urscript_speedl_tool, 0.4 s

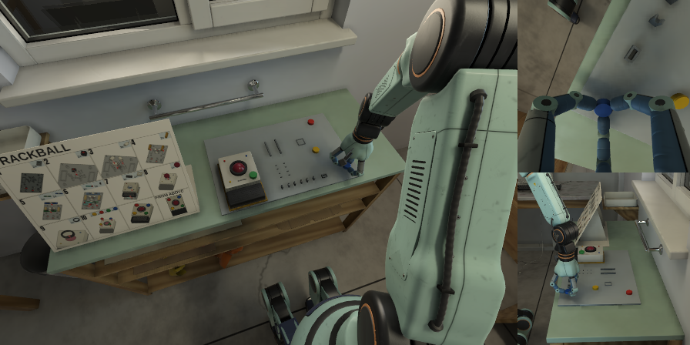R 300 668 456, 0 100 -1, -31 1 95, 22, tips 0 -20 132, 16 9 132, -16 9 133. Base. Head -17 57. Camera 698, 0 84 54, 100 0 0

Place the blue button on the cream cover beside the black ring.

speedl(in_tool([0.214, 0.090, -0.033, 0.00, 0.00, -0.21]), a=5)
rq_move(243)
set_thumb([0.000, 0.000, 0.000])
set_index([0.000, 0.000, 0.000])
set_middle([-0.002, 0.000, 0.000])
set_base([0.000, 0.000, 0.000])
set_head([0.00, 0.00])
